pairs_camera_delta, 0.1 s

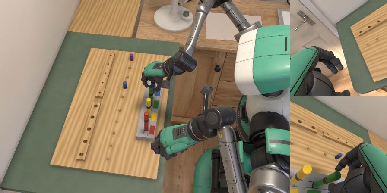R 24 -37 1248, -5 58 82, -88 -41 24, 14, tips 15 26 124, 15 67 126, 6 44 64, -10 42 57, -22 41 52. L 76 152 938, 1 59 80, 100 0 -1, 42, tips 15 -18 124, 23 -75 125, 6 -75 125, -10 -40 66, -21 -39 59. Base. Camera 1121, 0 -60 -80

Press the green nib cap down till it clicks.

R: position x=+3 y=+8 z=-2 rotation rx=+0.0 ry=-0.2 rz=+0.1 grip=+16 thumb thumb_x=+0 thumb_y=-10 thumb_z=+0 index index_x=+0 index_y=+12 index_z=+0 middle middle_x=+0 middle_y=-1 middle_z=+7 ring ring_x=+0 ring_y=-1 ring_z=+6 little little_x=+1 little_y=-1 little_z=+4 | L: thumb thumb_x=+0 thumb_y=+1 thumb_z=+0 index index_x=+0 index_y=+0 index_z=+0 middle middle_x=+0 middle_y=+0 middle_z=+0 ring ring_x=+0 ring_y=+0 ring_z=+0 little little_x=+0 little_y=+0 little_z=+0 | base forward=+0 left=+0 turn_left=+0.0
